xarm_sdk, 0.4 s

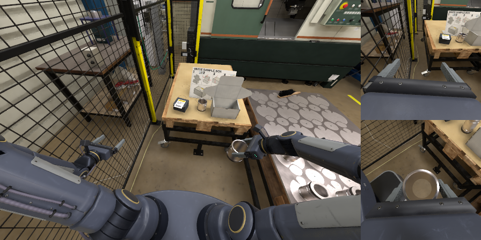R 375 -263 403, 33 47 -82, 82 -58 0, 86. L 375 408 392, 93 -8 -36, -11 -99 -5, 110. Base. Head 5 48. Camera 49 7 952, 67 6 -74, 9 -100 0
right.set_servo_cartesian([374.5, -262.8, 403.2, 179.9, -35.0, 54.8])
right.set_gripper_position(662)
left.set_servo_cartesian([375.4, 407.5, 391.6, -171.6, -68.6, -14.2])
left.set_gripper_position(850)
base.move(0.0, 0.0, 0.0)
head.move(4.9, 48.1)

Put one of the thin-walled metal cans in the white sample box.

right.set_servo_cartesian([374.5, -263.6, 406.1, 179.9, -35.1, 54.8])
right.set_gripper_position(607)
left.set_servo_cartesian([375.9, 407.5, 391.4, -171.6, -68.6, -14.2])
base.move(46.1, -20.3, -0.4)
